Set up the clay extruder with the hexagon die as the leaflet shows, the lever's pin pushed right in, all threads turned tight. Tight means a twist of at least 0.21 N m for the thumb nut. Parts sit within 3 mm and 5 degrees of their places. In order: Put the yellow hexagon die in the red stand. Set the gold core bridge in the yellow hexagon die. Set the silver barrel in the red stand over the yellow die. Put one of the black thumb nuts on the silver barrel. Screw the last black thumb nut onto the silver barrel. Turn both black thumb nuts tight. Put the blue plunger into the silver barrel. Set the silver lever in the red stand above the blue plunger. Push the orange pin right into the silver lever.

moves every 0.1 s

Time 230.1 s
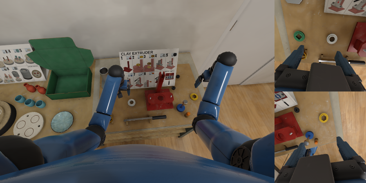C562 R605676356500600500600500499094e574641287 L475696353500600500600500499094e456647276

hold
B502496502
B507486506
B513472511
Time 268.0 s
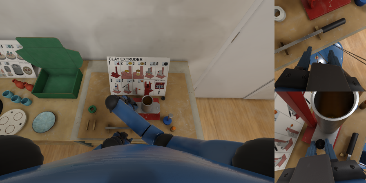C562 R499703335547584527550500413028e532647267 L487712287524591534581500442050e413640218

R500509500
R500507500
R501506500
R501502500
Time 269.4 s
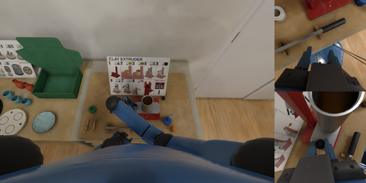C562 R499705335547584527550500413033e532647268 L487712287524591534581500442050e413640218

hold
hold
R499495500500500500508
R498483499500498500500
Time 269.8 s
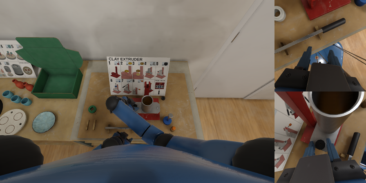C562 R499705335547584527550500413037e532647268 L487712287524591534581500442050e413640218

R497469496500493501509
R495457491499484502500
R498449488498476503500
R512449490498474502500
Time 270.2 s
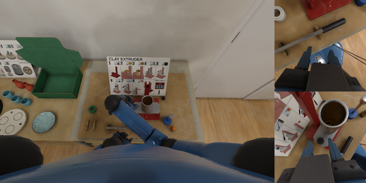C562 R498687332537586536568501427046e538649262 L487712287524591534581500442050e413640218

R529454495499475501500 L501498503500502500500
R543465502500478500500 L503493513499507500500
R550477509501481499503 L505487523499513500500
R551488514502483499500 L506482531500519500500
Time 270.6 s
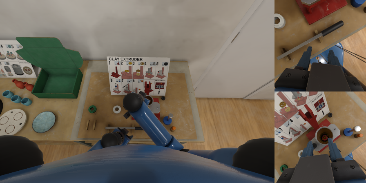C562 R514672332522586545589501454046e552652252 L488709293528591531575499434050e421641215

R550498516502483499500 L507478536500522500500
R548509520502480498500 L509474541500525500500
R545520524503477499500 L511474543500527501500
R539531527502474499500 L513480546500527501500
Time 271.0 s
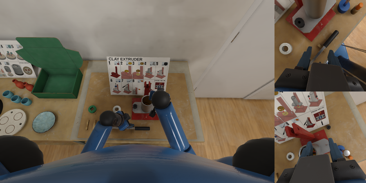C562 R535675341508585553598502483049e559652241 L492698310537591518546499411050e439649226

R532540528502473499500 L514487548500527500500
R525546527501472499500 L514495547501526500500
R520550526501473499500 L513502542501523500500
R516552524501474500500 L510507530500517500500
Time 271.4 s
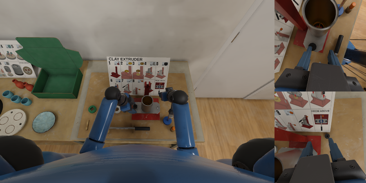C562 R547694352487584553597500524049e557652242 L498696329542591503509500400050e450652252

R512553521501475500500 L506508518500510500500
R509552518500478500500 L502506507501504500500
R507550514500483500500 L500502501501501500500
R504539509500489500500
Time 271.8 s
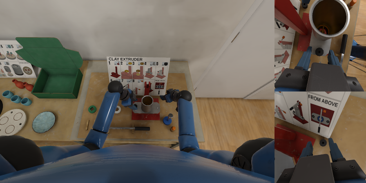C562 R551717360470584546584501554049e558652256 L500698334542591500499500400050e452652258

R501527504500494499500
R500514501
R500504500
hold
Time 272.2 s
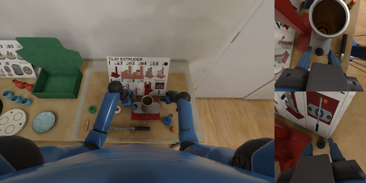C562 R551725362468584544581500559049e559651260 L500698334542591500500500400050e452652258

hold
R500505499
R500510499
R500510500
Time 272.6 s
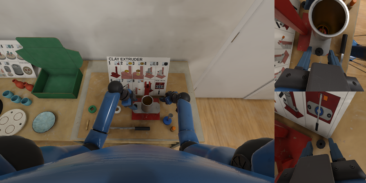C562 R551727362468584544581500558049e559651261 L500698335542591500500500400050e452652258

R500509500500500500460
R500506500500500500460
R500503500500500500460
hold
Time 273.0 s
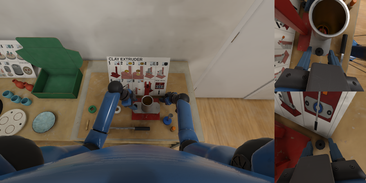C562 R551730362468584544581500559041e559651262 L500698334542591500500500400050e452652258

R500500499500500500460
hold
hold
hold
hold
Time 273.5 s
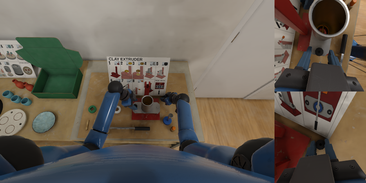C562 R551730362468584544581500559028e559651262 L500698334542591500500500400050e452652258

R499487498500497500500
R498473494500493500500
R495461486499485500500
R490454479499478500500
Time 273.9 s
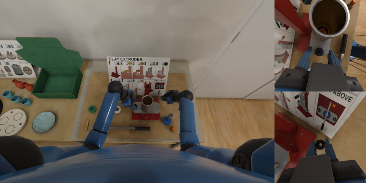C562 R550717357462584538571500571028e559652258 L500698334542591500500500400050e452652258

R485451473500476500500
R482455469501475502500
R477469463500475502500
R474485460500476501500
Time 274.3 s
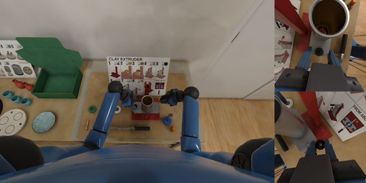C562 R541701343450584522541500591028e557652252 L500698334542591500500500400050e452652258

R478498467500482500500
R485504478499488500500
R493504490
R498502497500498500500
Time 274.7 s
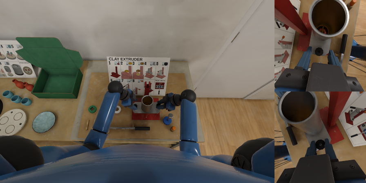C562 R536702335448584514527500596028e557652247 L500698335542591500500500400050e452652258

hold
R500500500
R500501499
R499505499
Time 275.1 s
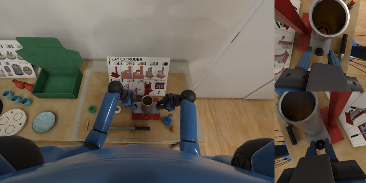C562 R536702335448584514526500596028e557652247 L500698334542591500500500400050e452652258

R499509499
R500509499
R500508500
hold
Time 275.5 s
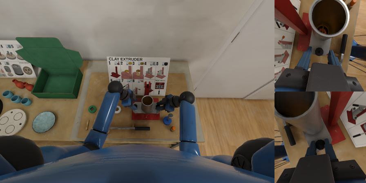C562 R536706334447584514526500596028e557652247 L500698334542591500500500400050e452652258

hold
hold
R501500500500500500510 L500508500500500500494
R501499500499497499504 L500517500500500500488
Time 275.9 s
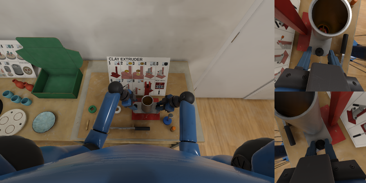C562 R536706335447584514526500597028e557652247 L500701335542591500500500400050e452652258

R501500499499485492500 L500518499
R500501499498475487500 L499515499500500500482
R495501498498482490500 L495509498
R493501496 L493505495
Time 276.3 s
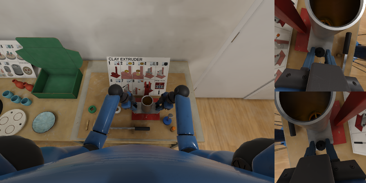C562 R535706334458591500501500600032e557652253 L498706334542591500500500400032e451652257

R503501495500499499500 L503502495
R513500496 L513501496
R516500498 L517500498
R514500501 L514500501
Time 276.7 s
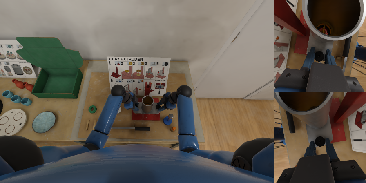C562 R540706334458591500500500600032e558652254 L503706334542591500500500400032e453652258

R505500504 L505500503
R494500506 L494499505
R484500505 L485500504
R479500503 L480500502
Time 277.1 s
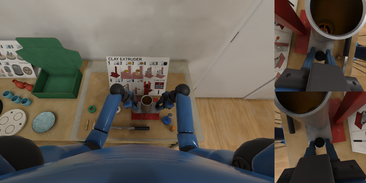C562 R535707336458591499500501600033e556652257 L499707336542591499500500400032e451652260

R480499501 L480500500
R486499498 L486500497
R497500496 L497500495
R508500494 L508500494
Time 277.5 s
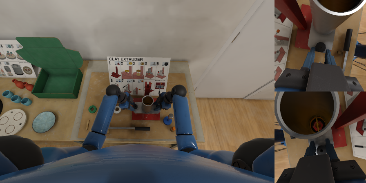C562 R533707334458591500501500600032e557652254 L496707334542591500500500400032e452652256

R516500495 L517500495
R520500497 L521500496
R519500498 L519500498
R513499501 L514499501
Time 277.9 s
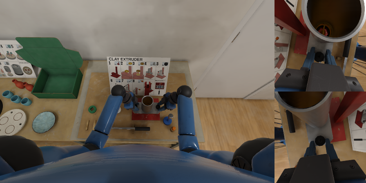C562 R539707333458591500501500600032e557652253 L503707334542591500500500400032e452652258

R503499504 L504499503
R493500506 L493499506
R484500505 L484500504
R480500503 L480501503
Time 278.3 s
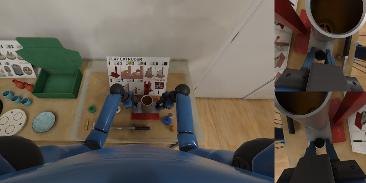C562 R535707336458591499500501600033e557652256 L499706336542591499500500400032e452652260

R481500500 L482501500
R487500498 L487500498
R497500496 L497500495
R507500494 L507500494
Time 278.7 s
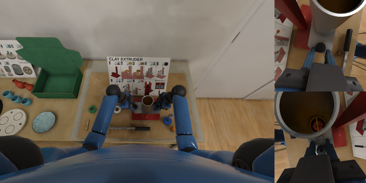C562 R533707334458591500501500600032e557652254 L496707334542591500500500400032e452652256

R516499495 L516500495
R520500496 L521500496
R519500499 L519500498
R514499502 L514499501
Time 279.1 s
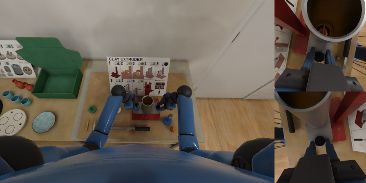C562 R539707334458591500501500600032e557652254 L503707334542591500500500400032e452652258

R503499504 L504499503
R492500505 L493500505
R484500504 L484501504
R480500503 L480500502
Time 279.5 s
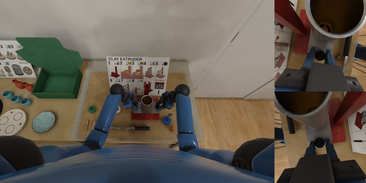C562 R535707336458591500500501600032e557652256 L499707336542591499500500400032e452652260

R481500501 L481500501
R487499498 L487500498
R497500495 L497500495
R507500494 L507500493
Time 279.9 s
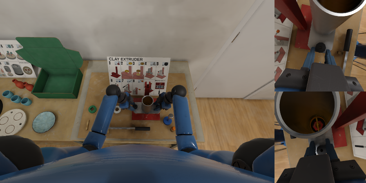C562 R532707334458591500501500600032e557652254 L496707334542591500500500400032e452652256

R516500495 L516500495
R520500496 L521500496
R519500499 L520500498
R515500501 L515499500
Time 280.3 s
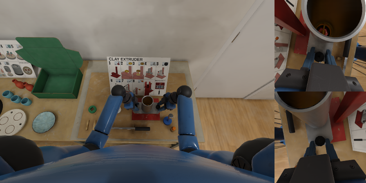C562 R539707334458591500501500600032e557652253 L503707334542591500500500400032e452652258

R508499501 L508499500
hold
L500500500
hold
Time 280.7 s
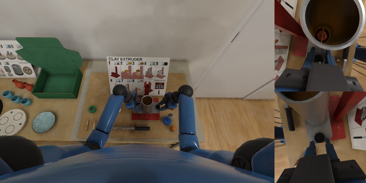C562 R541707334458591500501500600032e557652255 L504707334542591500500500400032e453652259

hold
hold
R496500503 L496500503
R490500505 L490500505
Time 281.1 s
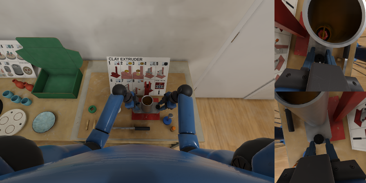C562 R539707335458591500501501600032e557652255 L503707335542591500500500400032e453652260

R484500504 L484500504
R480500503 L480500503
R481500501 L481500501
R486500498 L486500498
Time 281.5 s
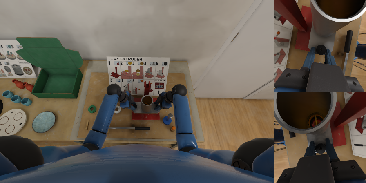C562 R532707335458591500500501600032e557652256 L496707335542591500500500400032e451652258

R497500495 L497500495
R507500494 L508500494
R516500495 L516500495
R521500496 L521500496
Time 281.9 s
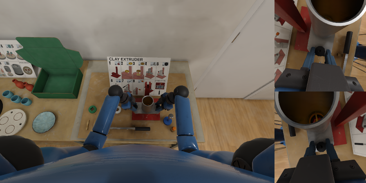C562 R535707333458591500501500600033e557652253 L499707334542591500500500400032e452652256

R519500499 L519500498
R514500502 L514500501
R503499504 L504499503
R493499505 L493499505
